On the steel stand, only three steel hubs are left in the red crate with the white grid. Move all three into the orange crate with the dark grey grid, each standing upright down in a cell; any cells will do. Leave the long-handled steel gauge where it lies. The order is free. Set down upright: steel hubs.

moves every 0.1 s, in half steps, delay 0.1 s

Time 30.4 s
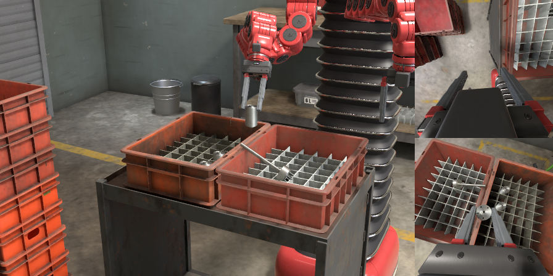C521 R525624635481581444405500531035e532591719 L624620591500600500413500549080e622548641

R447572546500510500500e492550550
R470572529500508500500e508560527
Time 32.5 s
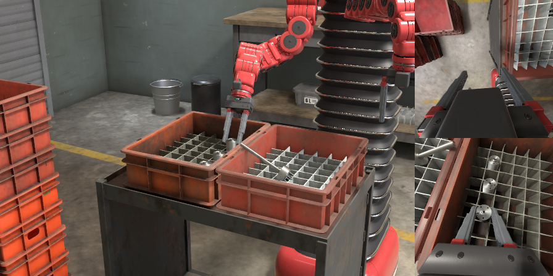C521 R516654643478581445407500537035e535609729 L624620591500600500413500549080e622548641

hold
hold
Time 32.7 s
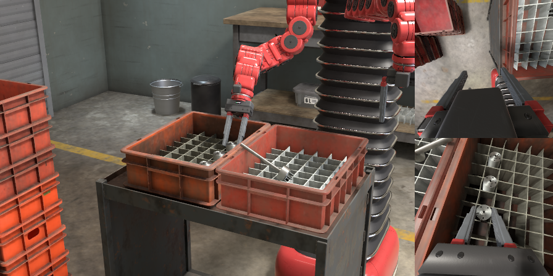C521 R515656643478581445407500537035e535609729 L624620591500600500413500549080e622548641

hold
R501500501500500500519
hold
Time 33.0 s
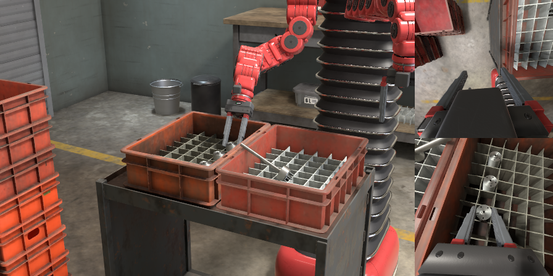C521 R515656643478581445407499537035e536609729 L624620591500600500413500549080e622548641

hold
hold
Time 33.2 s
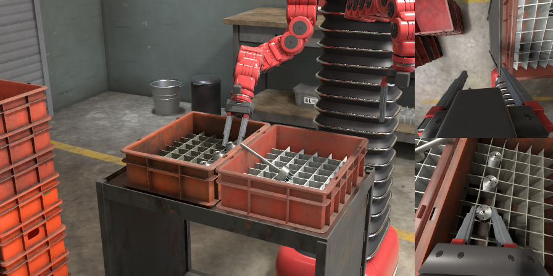C521 R516656643478581445407499537047e536610729 L624620591500600500413500549080e622548641

hold
hold
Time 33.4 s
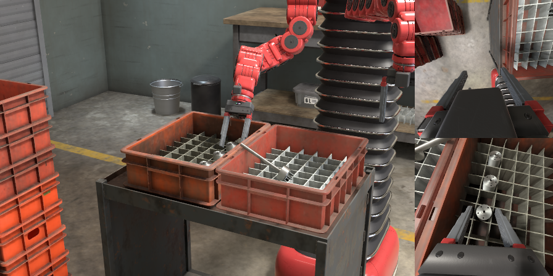C521 R516656643478581445407499537054e536610729 L624620591500600500413500549080e622548641

R501486501
R501470501
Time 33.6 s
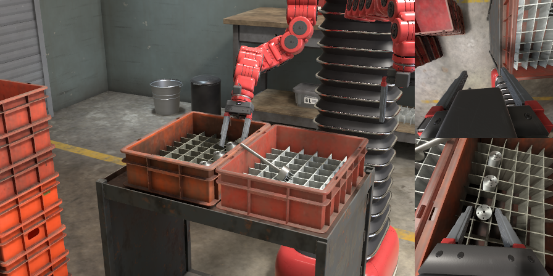C521 R516656643478581445407499537054e536609729 L624620591500600500413500549080e622548641

R501448501
R500426503
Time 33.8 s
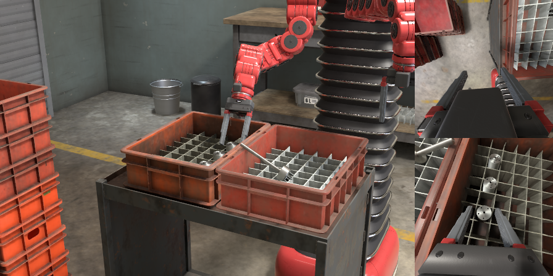C521 R516652643478580445407499537054e535607729 L624620591500600500413500549080e622548641

R500410503e482458484
R503398503e482454481
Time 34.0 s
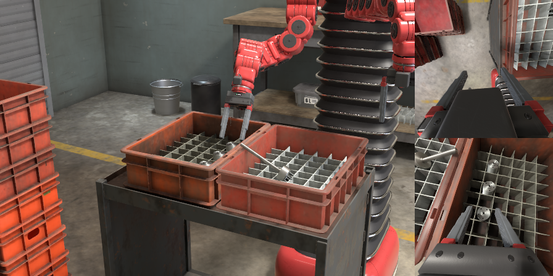C521 R516645643477580445407499537054e533604729 L624620591500600500413500549080e622548641

R506400511
R511402518
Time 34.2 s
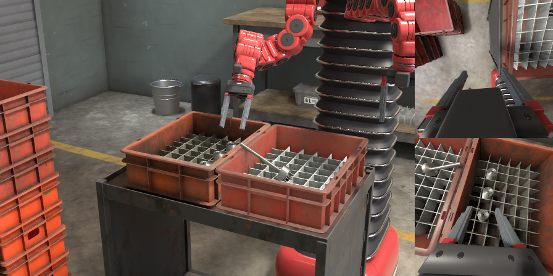C521 R516636644477580445407499537054e532600727 L624620591500600500413500549080e622548641

R512408522500500500526e476440500
R512424528e476440508
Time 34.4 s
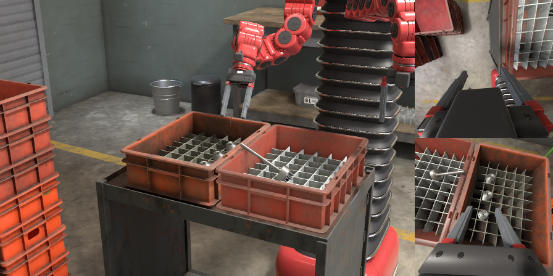C521 R517628645477580445407499537054e530595728 L624620591500600500413500549080e622548640

R512446522501500499500e481450509
R508470515e489470503
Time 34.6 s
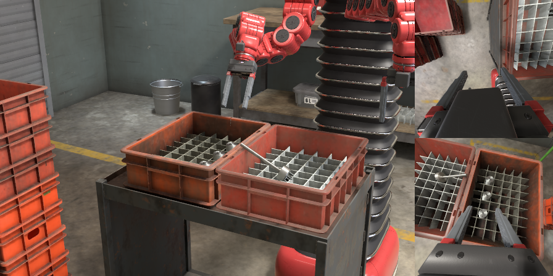C521 R518622647477580445407499537069e528590729 L624620591500600500413500549080e622548641

hold
hold
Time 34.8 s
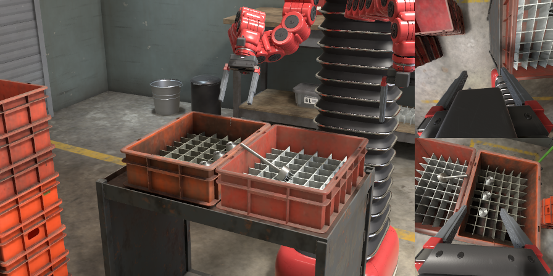C521 R519621648477581445407500537080e527588729 L624620591500600500413500549080e622548641

hold
hold
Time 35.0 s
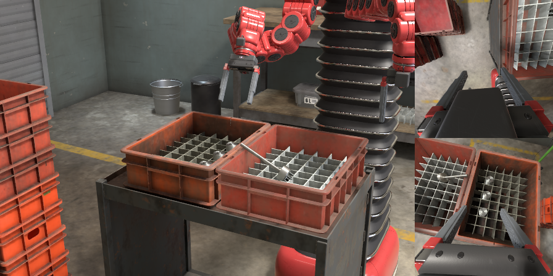C521 R519621648478581445407500537080e527588729 L624620591500600500413500549080e622548641

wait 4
R504498501
R506498500
hold
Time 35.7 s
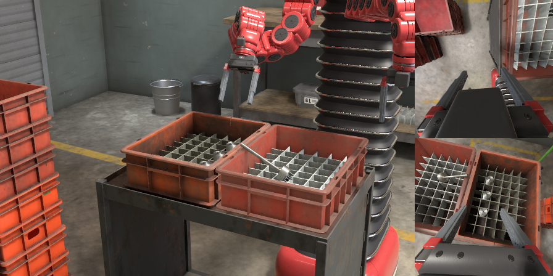C521 R519621648478581445407500537080e527588729 L624620591500600500413500549080e622548641

hold
hold
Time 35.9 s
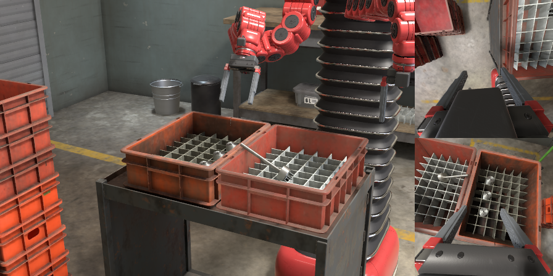C521 R519621648478581445407500537080e527588729 L624620591500600500413500549080e622548641

hold
hold
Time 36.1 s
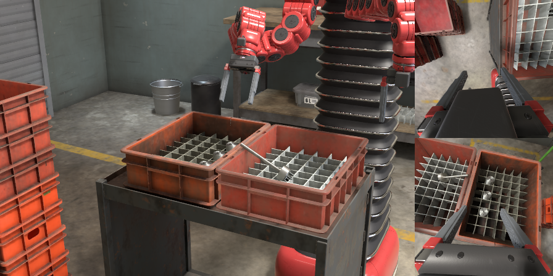C521 R519621648478581445407500537080e527588729 L624620591500600500413500549080e622548641

hold
hold
